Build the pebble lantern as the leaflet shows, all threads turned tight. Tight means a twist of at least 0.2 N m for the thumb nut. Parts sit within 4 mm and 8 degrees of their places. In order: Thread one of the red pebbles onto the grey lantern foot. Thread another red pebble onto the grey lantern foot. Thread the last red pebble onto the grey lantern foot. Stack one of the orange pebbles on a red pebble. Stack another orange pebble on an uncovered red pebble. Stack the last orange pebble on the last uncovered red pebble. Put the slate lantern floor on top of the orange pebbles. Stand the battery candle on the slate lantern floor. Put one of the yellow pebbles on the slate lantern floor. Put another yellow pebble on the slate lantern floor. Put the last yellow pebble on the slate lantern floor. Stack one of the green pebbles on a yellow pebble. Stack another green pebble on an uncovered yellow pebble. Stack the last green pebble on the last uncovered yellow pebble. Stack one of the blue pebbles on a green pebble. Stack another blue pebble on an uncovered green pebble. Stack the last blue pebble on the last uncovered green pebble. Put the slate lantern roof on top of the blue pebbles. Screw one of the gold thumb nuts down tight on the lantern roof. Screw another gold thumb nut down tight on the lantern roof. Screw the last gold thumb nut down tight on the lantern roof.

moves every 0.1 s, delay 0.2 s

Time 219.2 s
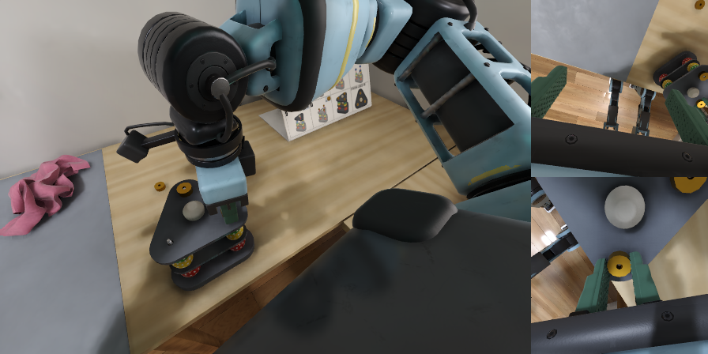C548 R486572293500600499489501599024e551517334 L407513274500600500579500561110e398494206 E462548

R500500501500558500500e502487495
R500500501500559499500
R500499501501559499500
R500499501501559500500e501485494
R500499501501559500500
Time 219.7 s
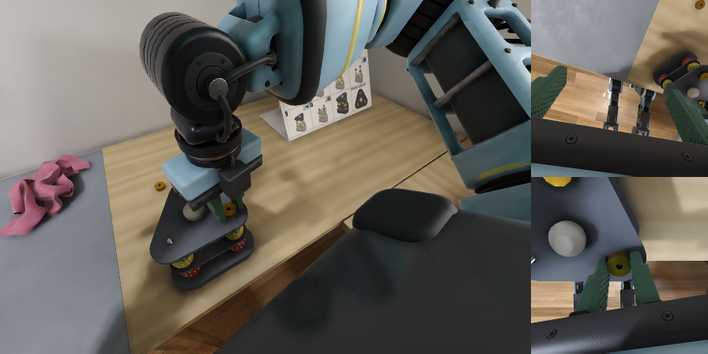C548 R486572293500600499585501553024e552511332 L407513273500600500579500562110e398494207 E462548

R500499501501559499500e501484493
R500499501501559499500
R500499501501555499500
R500499501501534500500
hold
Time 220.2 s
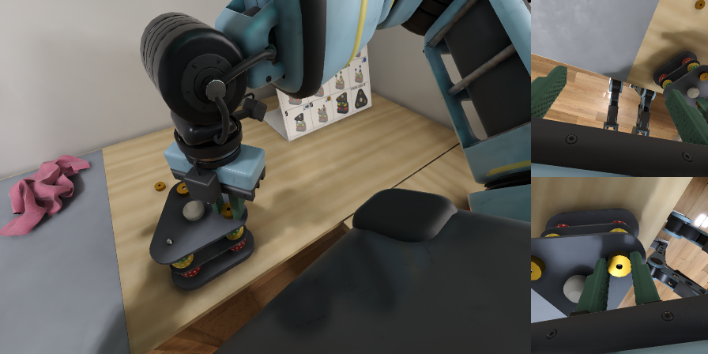C548 R486572293500600499586500449024e553503328 L407513273500600500579500562110e398494206 E462548

hold
R500499501500500500500
R500499501500496500510
R500499501500476500500e499514507
R500500501500454500500
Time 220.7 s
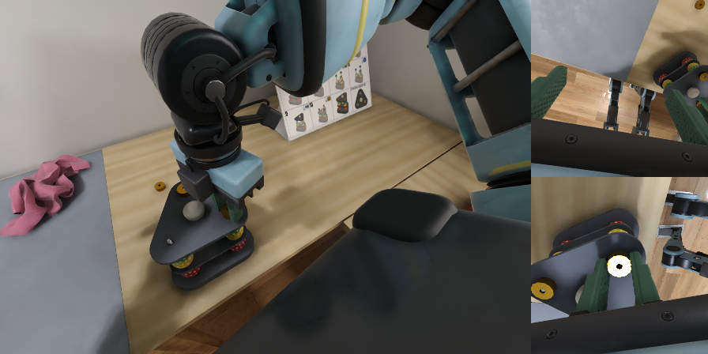C548 R486572293500600499580500441025e553502328 L407513274500600500579500562110e398494206 E462548

R500501501500444500500
R500500499500442500500
R500500499500443500500
R500500500500443500500e499510504
R500500500500443500500
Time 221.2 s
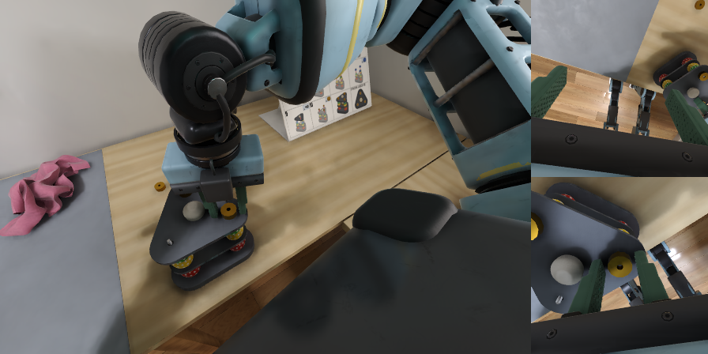C548 R486572293500600499593500537034e552513333 L407513274500600500579500562110e398494206 E462548

R500500500500442500500
R500500500500443500500e498510503
R500500500500443500500
R500500500500445500500
R500500500499447500500e501505502
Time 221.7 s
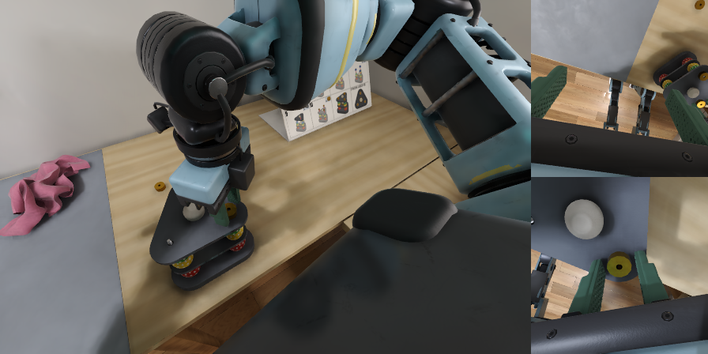C548 R486572294500600500521500598034e551517334 L407513274500600500579500562110e398495206 E462548

R500500500499446500500
R500500499500444500500e499506502
R500500499500443500500
R500500500500443500500
R500500500499442500500e499509502
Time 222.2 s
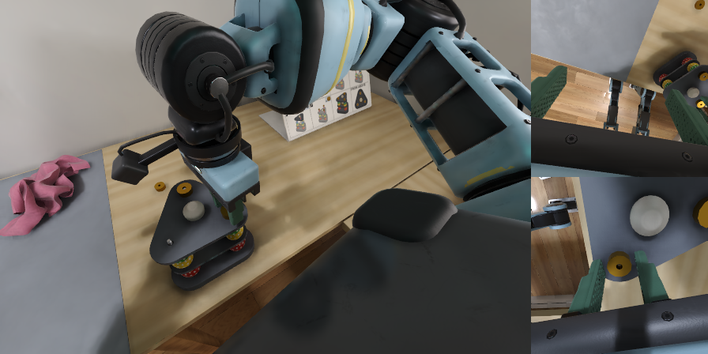C548 R486572293500600500419501559034e550522335 L407513274500600500579500561110e398495206 E462548

R500500500499442500500
R500500500500443500500
R500500500500443501500e497510501
R500500500500442500500
R500500500500443500500e498508501
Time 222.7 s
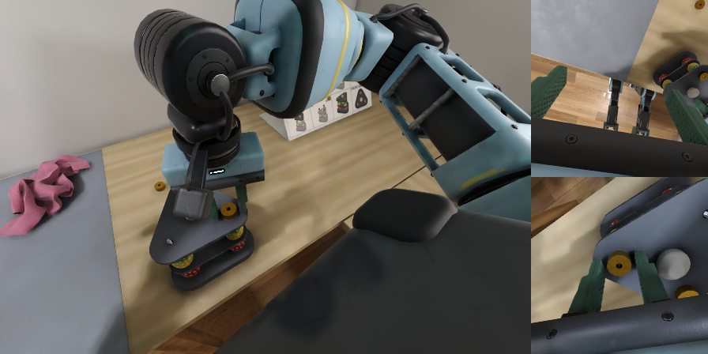C548 R486572293500600499411500455034e549528336 L407513273500600500579500561110e398494206 E462548

R500500500500442500500
R500500500500442500500
R500500500500443500500e498509501
R500500500500444500500
R500500500500463500500
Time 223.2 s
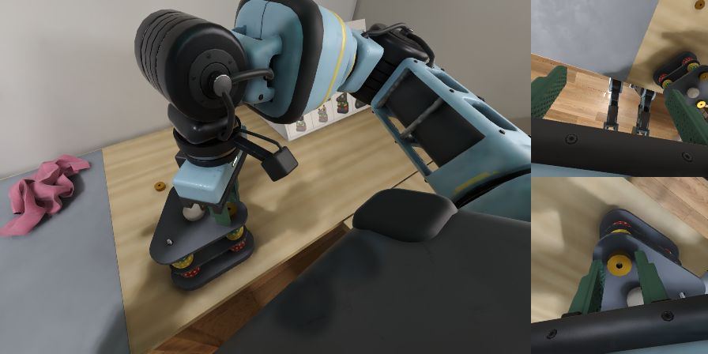C548 R486572294500600499500499400034e547534337 L407513274500600500579500561110e398495206 E462548

R500501500500486500500
R500500500500497500500
hold
R500500500500502500466
R500500500500520500500e503492500
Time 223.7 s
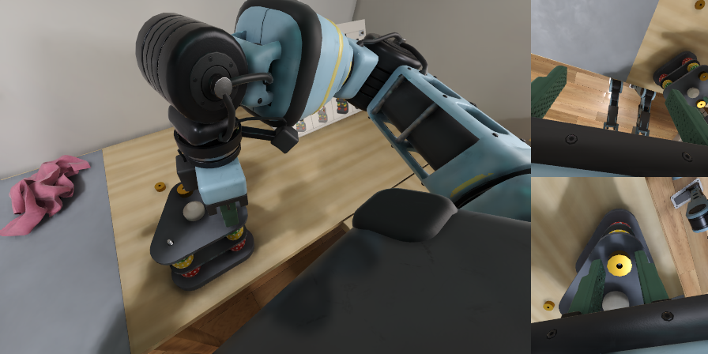C548 R486572294500600499533499406034e547536337 L407514274500600500579500562110e398495206 E462548

R500500500500543500500
R500500500500554500500
R500500500500556500500
R500500500500558500500e503490500
R500500500500558499500
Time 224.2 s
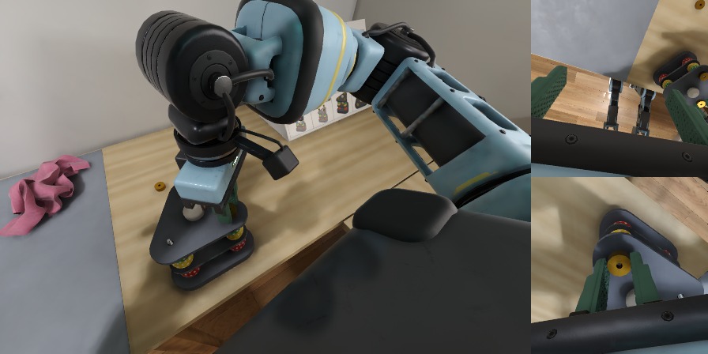C548 R486572294500600499459499409024e548532337 L407513273500600500579500562110e398494206 E462548

R500500500500557499500e503489499
R500500500500556500500
R500500500500557500500
R500500500500557500500e502490498
R500500500500557499500
